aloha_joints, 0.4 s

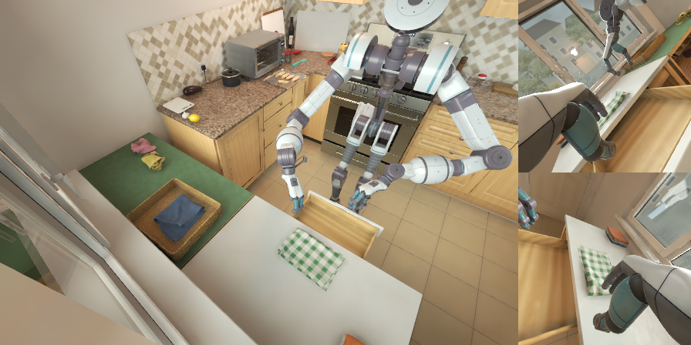R joints 53 22 -35 78 53 -67 -26, 808 -95 897, 6 0 -100, 63 78 3, 57, tips 21 19 153, 30 96 154, 6 97 154. L joints 29 53 -53 118 -16 -40 59, 609 163 860, 51 -4 -86, -78 40 -48, 58, tips 21 -19 153, 30 -97 155, 6 -97 154. Torso joints 548. Base. Camera 1465 237 1859, -54 -45 -71, -62 79 -4
[0.505, 0.919, -0.929, 2.065, -0.281, -0.693, 1.030, 0.48, 0.021, -0.019, 0.153, 0.030, -0.097, 0.155, 0.006, -0.097, 0.154, 0.920, 0.390, -0.607, 1.367, 0.927, -1.165, -0.460, 0.48, 0.021, 0.019, 0.153, 0.030, 0.096, 0.154, 0.006, 0.097, 0.154, 0.548, 0.000, 0.000, 0.000]

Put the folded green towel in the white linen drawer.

[0.808, 0.932, -1.104, 1.937, 0.140, -0.659, 0.779, 0.49, 0.021, -0.019, 0.153, 0.030, -0.096, 0.154, 0.006, -0.097, 0.154, 0.943, 0.342, -0.624, 1.302, 0.896, -1.144, -0.443, 0.48, 0.022, 0.020, 0.153, 0.030, 0.097, 0.154, 0.006, 0.097, 0.154, 0.548, 0.000, 0.000, 0.000]
